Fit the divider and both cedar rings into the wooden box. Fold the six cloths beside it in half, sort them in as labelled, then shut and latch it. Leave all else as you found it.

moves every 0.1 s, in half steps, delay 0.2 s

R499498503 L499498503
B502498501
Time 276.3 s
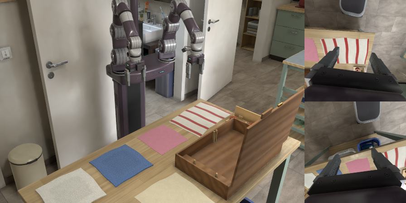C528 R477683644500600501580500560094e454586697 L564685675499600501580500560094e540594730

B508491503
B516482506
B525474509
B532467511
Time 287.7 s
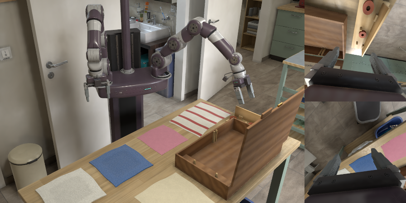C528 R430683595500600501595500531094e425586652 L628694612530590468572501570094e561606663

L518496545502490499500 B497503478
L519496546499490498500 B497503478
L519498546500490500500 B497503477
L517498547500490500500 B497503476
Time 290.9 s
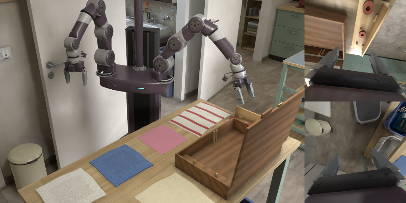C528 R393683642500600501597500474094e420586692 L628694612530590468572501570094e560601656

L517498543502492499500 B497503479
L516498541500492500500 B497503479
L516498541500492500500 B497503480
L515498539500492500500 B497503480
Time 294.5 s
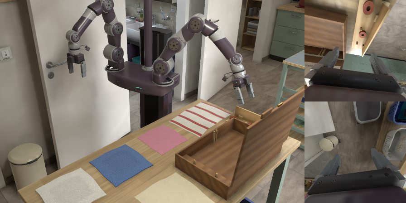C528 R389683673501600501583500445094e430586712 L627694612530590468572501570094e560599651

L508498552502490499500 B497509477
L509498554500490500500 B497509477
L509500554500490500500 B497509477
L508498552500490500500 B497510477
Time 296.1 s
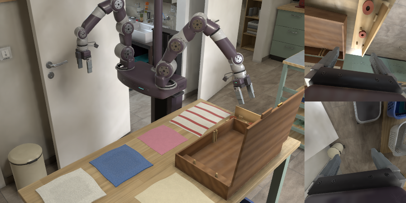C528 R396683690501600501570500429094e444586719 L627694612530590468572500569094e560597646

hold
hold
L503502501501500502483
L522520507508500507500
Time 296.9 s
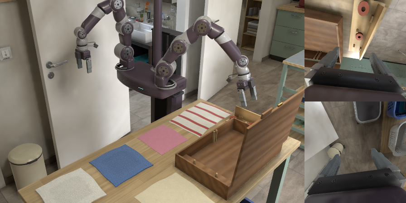C528 R395683690501600500570500429094e444586719 L635702615522594476572501569094e570604644

L552548518516500514465
L530530511511498508500
L512508505
L498498501502500499500
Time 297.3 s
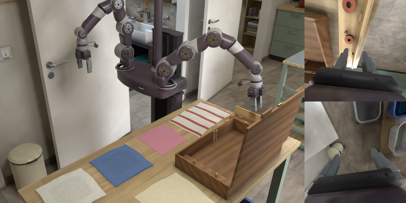C528 R396683690501600500570500429094e444586719 L646712618512598487572500569042e582617641

hold
hold
hold
hold
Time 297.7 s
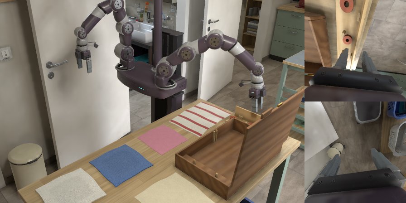C528 R396683690501600501570500429094e444586719 L646711618512599488572500569042e583617641

hold
L496496500
hold
hold
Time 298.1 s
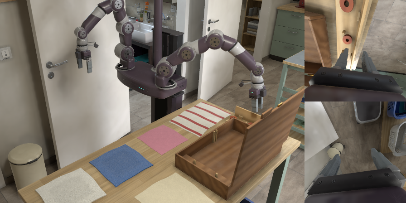C528 R396683690501600501570500429094e444586719 L646711618512599488572500569042e583617641

hold
L498518501500500500496
L498540501500500500491
L498550501
L500548500499500498495
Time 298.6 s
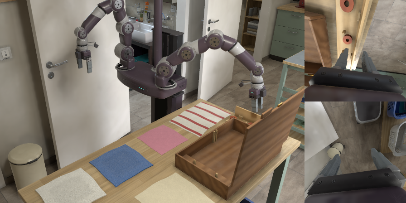C528 R396683690501600501570500429094e444586719 L646714618512599488572500569033e584620640

L498548501
L498546501
L498526501
L497508499500500500500
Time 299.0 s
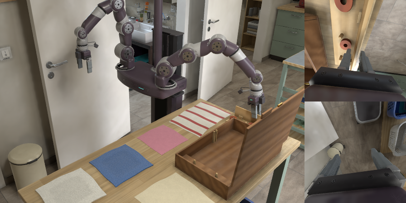C528 R396683690501600501570500429094e444586719 L646725618512599488572500569028e587626640

hold
L497498499500500500472
L498498501
hold
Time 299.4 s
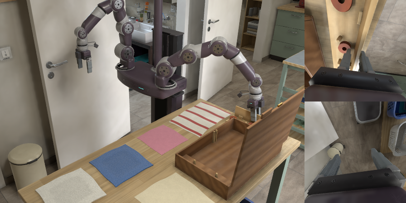C528 R396683690501600501570500429094e444586719 L646728618512599488572500569028e588626639

hold
hold
hold
L496488502
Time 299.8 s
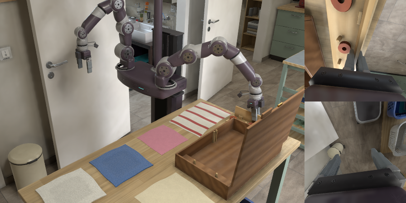C528 R396683690501600501570500429094e444586719 L646728618512599488572500569012e588627639

L496478502
L497472499
L497466499
L497444499
L498418501
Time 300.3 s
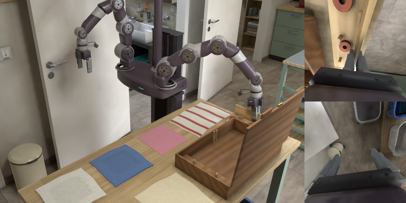C528 R396683690501600501570500429094e444586719 L646724618512599488572500569012e586623640

L498404501
L496408502
L498440501
L497476499
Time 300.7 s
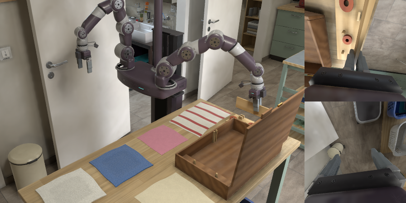C528 R396683690501600501570500429094e444586719 L646708618512598488572500569012e581615641

hold
hold
L482496469
L466494437
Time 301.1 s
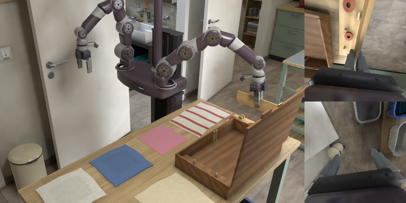C528 R396683690501600501570500429094e444586719 L646703618512599488572500569012e580614641

L457494419
L454496418
L455494420
L458492421
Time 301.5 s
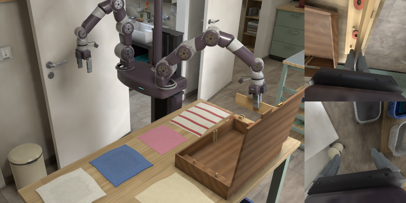C528 R396683690501600501570500429094e444586719 L640702605512599488572499570012e576612634

L457494423
L456496426
L455496429
L452498432
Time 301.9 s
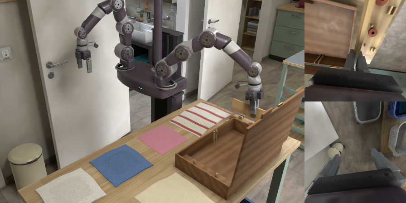C528 R396683690501600501570500429094e444586719 L631702589512599488572499570012e571612626

L452500437
L451500439
L451500439498500501500
L451502439
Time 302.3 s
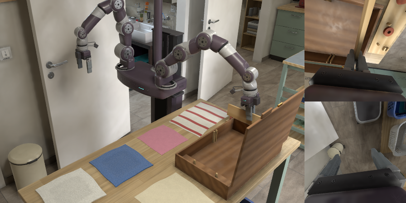C528 R396683690501600501570500429094e444586719 L621702574512599489572499570012e566612619

L452506441
L451510444
L451520448
L454526454
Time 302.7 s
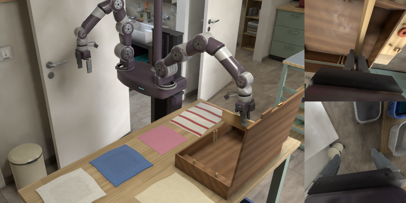C528 R396683690501600501570500429094e444586719 L611703561512599488572499570012e562614612

L472518472
hold
hold
L500496504
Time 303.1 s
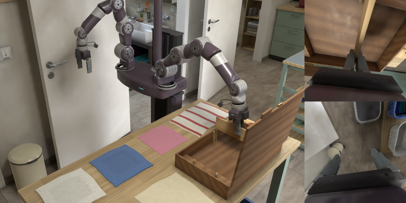C528 R395683689501600501570500429094e444586719 L604708553512599488572499570012e560617607

hold
hold
hold
L499496503
hold
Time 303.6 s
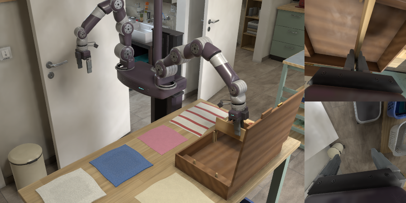C528 R395683689501600501570500429094e444586719 L604708553512599488572500570012e560617608

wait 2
L499500503
L501504502
L501508502500502500500
L501508502
L499508503
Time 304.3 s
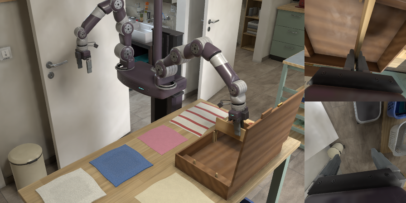C528 R395683689501600501570500429094e444586719 L604709554512599488572500570012e560617607

L499510503
L499510503
L499508503
L499510503
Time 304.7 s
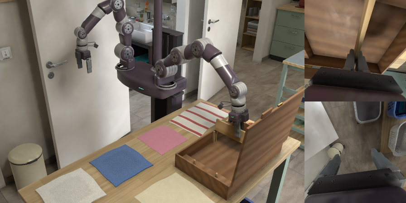C528 R395683690501600501570500429094e444586719 L604711554512599488572500569012e561618607

L499512503
L499512503
L500512504
L502508504
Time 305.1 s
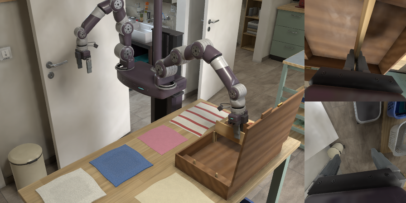C528 R395683689501600501570500429094e444586719 L604714553512599488572500569012e561620606

L502508504
L500508504
L500510504
L500510504
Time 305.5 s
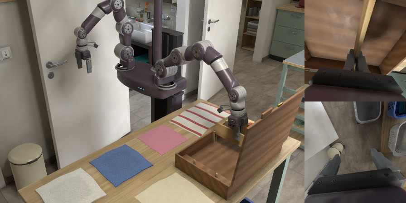C528 R395683689501600501570500429094e444586719 L604716553512599488572500569012e562621606

L502510504
L502508504
hold
hold
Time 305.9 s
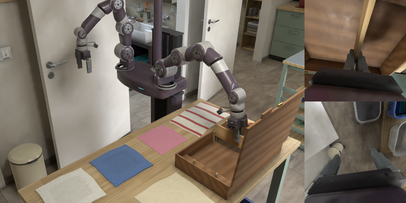C528 R395683689501600501570500429094e444586719 L604718553512599488572500569012e562622605

hold
L502500504
L499504503
L499508503
L499510503
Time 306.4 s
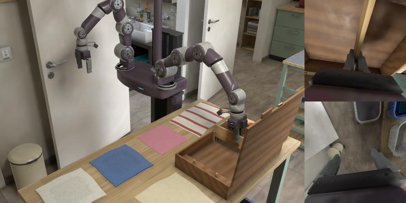C528 R395683689501600501570500429094e444586719 L604719553512599488572500569012e562622605

L499508503
L501508502
L501508502
L499508503
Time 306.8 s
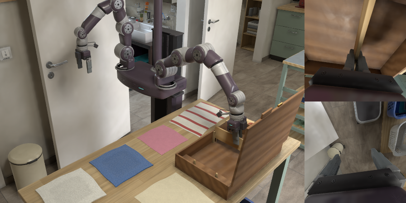C528 R395683689501600501570500429094e444586719 L604722553512599488572500569012e563624604

L499508503
L499508503
L501508502
L501508502
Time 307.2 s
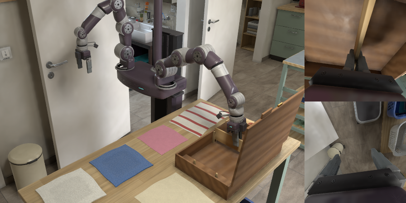C528 R395683689501600501570500429094e444586719 L604724553512599488572500569012e563625604

L499508503
L499508503
L499508503
L501508502
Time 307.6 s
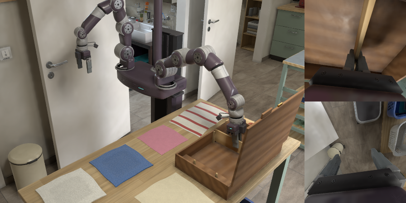C528 R395683689501600501570500429094e444586719 L604726553512599488572500569012e563626603

L501508502
L499508503
L499508503
L500508504
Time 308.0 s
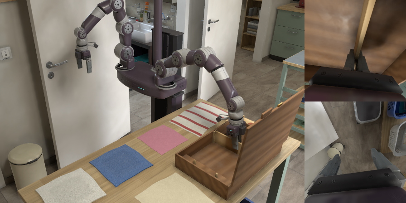C528 R395683689501600501570500429094e444586719 L604728553512599488572500569012e564628603

hold
hold
hold
L499510503
L499512503
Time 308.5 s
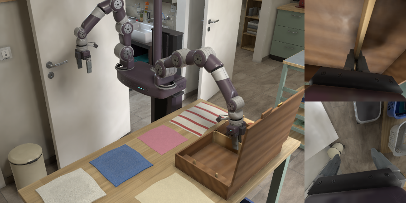C528 R395683690501600501570500429094e444586719 L604728553512598488572500569012e564628602

L499514503
L497516504
L497518504
L497520504
L497522504
L497524504
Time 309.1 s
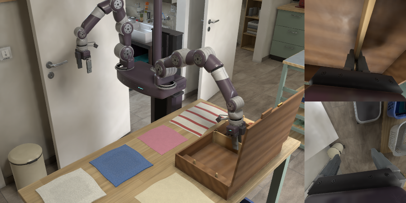C528 R395683690501600500570500429094e444586719 L604728553513598487572500569012e564628602

hold
hold
hold
L497510504
L497500504501500502516
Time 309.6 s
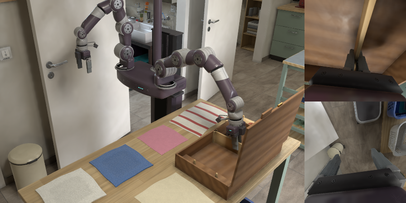C528 R395683690501600500570500429094e444586719 L604729553513598487572500569012e564628602

L497498504
hold
hold
L497490504500500500505
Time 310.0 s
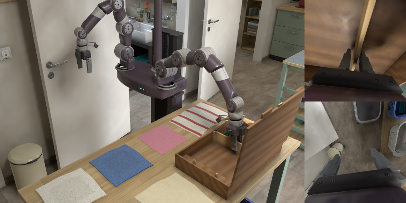C528 R396683689501600501570500429094e444587719 L604729553512598487572500569028e564628603

L497464504
L496434504500500500505
L495418507
L495422507
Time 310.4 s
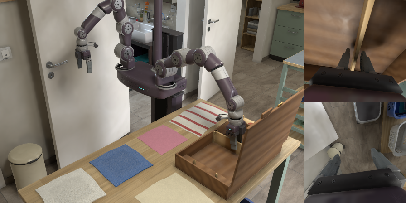C528 R396683689501600501570500429094e444586719 L604724553512598487572500569038e562623605

L496450504
L497480504
hold
L500500500
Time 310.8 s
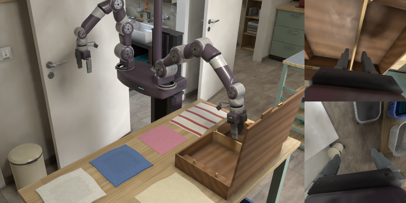C528 R395683690501600501570500429094e444586719 L603711555512598487572500569038e560617607

L503498505500500500503
L520496535499496498500
L542494566498492496505
L552492581496490497500
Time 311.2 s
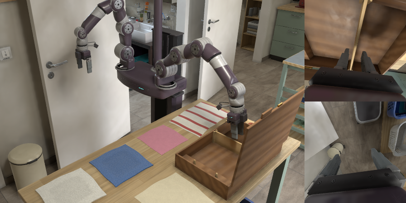C528 R395683689501600501570500429094e444586719 L604711555512598487572500569041e561616609

L553492583496490497504
L553492583497490495500
L553494583497490495503
L552494581498490496500
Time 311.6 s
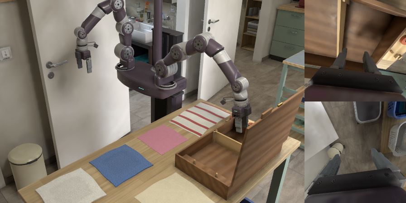C528 R396683690501600501570500429094e444586719 L615710572515598486567500574049e565612618

L552494581498490496504
L550498580498490496500
L545504576498490496500
L539514568
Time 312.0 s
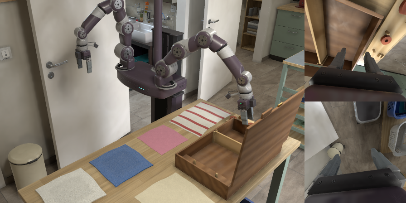C528 R396683690501600501570500429094e444586719 L626709588519597484562501579056e570611628

L533522562501498497500
L528530555
L524534553502500499503
L524538551
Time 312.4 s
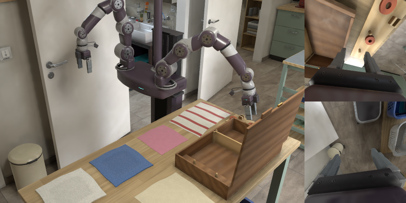C528 R396683690501600501570500429094e444586719 L634713602520597484559501581056e575613634

L522536547
L514522531
hold
hold
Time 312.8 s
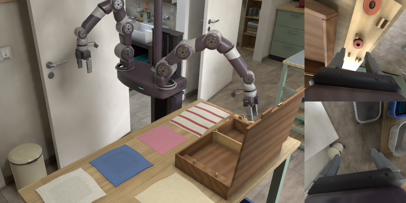C528 R396683690501600501570500429094e444586719 L639721612520597485559500581059e580618637

hold
hold
hold
L498498501500500500497
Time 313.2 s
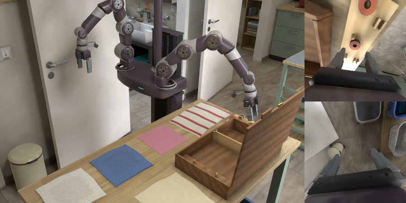C528 R396683690501600501570500429094e444586719 L640722613521597485559500581059e580618638

L498502501
L496506500
L496510500
L496510500
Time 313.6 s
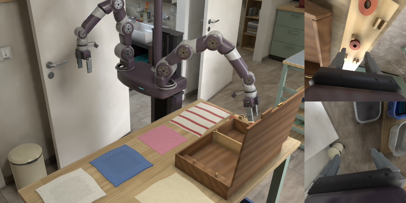C528 R396683690501600501570500429094e444586719 L640723612521597485559500581056e581618637

L498510501
L498508501
L498508501499500498497
L498508501499500498497
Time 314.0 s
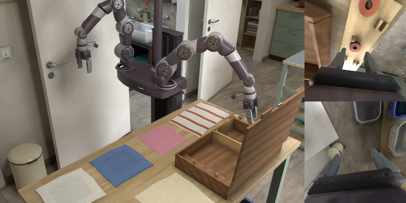C528 R396683690501600501570500429094e444586719 L639725612520597485559500581056e581620637

L496510500
L497510499
L497510499
L498508501
